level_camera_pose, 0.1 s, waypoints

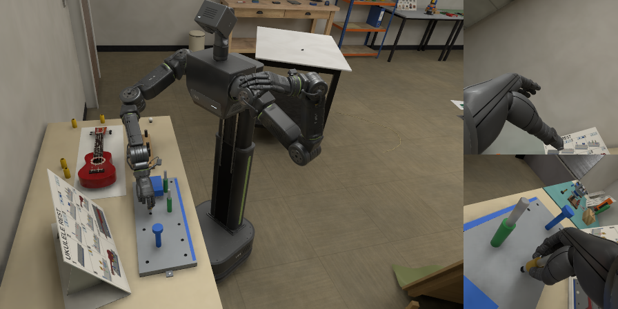R -241 946 942, 0 100 0, 40 0 -92, 12, tips 13 25 104, 20 50 105, 5 50 105, -8 36 47, -18 35 43. L 92 411 917, -85 53 3, 49 75 46, 81, tips 13 10 103, 18 -89 104, 3 -90 105, -11 -90 102, -24 -88 86. Base. Camera 1844, 5 58 81, 100 -9 0
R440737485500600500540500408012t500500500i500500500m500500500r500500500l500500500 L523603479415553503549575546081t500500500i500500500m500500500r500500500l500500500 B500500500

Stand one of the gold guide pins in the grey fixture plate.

R440739485500600500540500408000t502520493i498490496m500490495 L523603479416554504549574546081
